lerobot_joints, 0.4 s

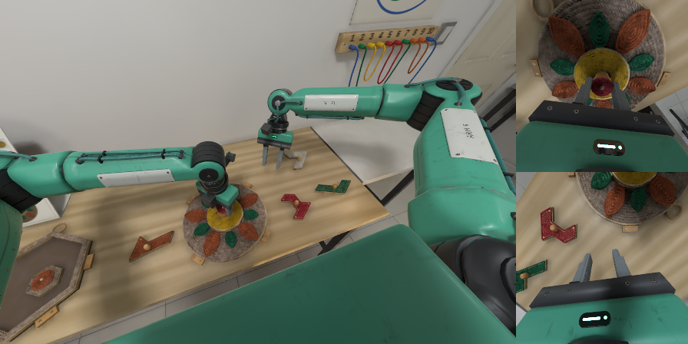R joints 98 50 -103 105 -67 82 -92, 520 -213 898, -28 21 -94, 59 81 0, 40. L joints 88 18 -95 117 85 -86 -130, 420 -12 860, 0 0 -100, -76 -65 0, 38. Torso joints 554. Base. Camera 129 -27 1342, 62 -22 -75, -33 -94 0
{"right_j1.pos": 97.6, "right_j2.pos": 49.5, "right_j3.pos": -102.8, "right_j4.pos": 104.6, "right_j5.pos": -66.6, "right_j6.pos": 82.0, "right_j7.pos": -92.4, "right_grip.pos": 36, "left_j1.pos": 87.6, "left_j2.pos": 18.2, "left_j3.pos": -94.8, "left_j4.pos": 117.2, "left_j5.pos": 85.2, "left_j6.pos": -86.1, "left_j7.pos": -130.5, "left_grip.pos": 34, "t1.pos": 554.2, "forward.pos": 0.0, "left.pos": 0.0, "turn_left.pos": 0.0}

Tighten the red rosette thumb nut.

{"right_j1.pos": 97.6, "right_j2.pos": 49.5, "right_j3.pos": -102.8, "right_j4.pos": 104.5, "right_j5.pos": -66.6, "right_j6.pos": 81.9, "right_j7.pos": -92.4, "right_grip.pos": 36, "left_j1.pos": 87.3, "left_j2.pos": 18.4, "left_j3.pos": -94.4, "left_j4.pos": 117.2, "left_j5.pos": 85.2, "left_j6.pos": -86.0, "left_j7.pos": -125.9, "left_grip.pos": 43, "t1.pos": 554.3, "forward.pos": 0.0, "left.pos": 0.0, "turn_left.pos": 0.0}
